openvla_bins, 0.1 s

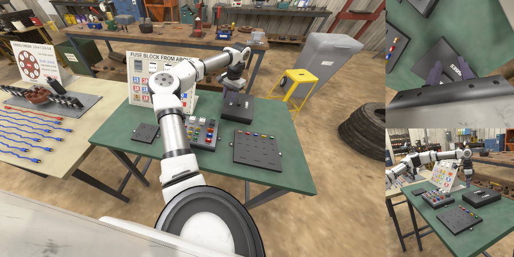R 190 -163 692, 0 64 77, -68 -56 47, 40. Base. Camera 542, 0 -64 -77

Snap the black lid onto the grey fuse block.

141 125 132 127 119 116 92 128 128 128
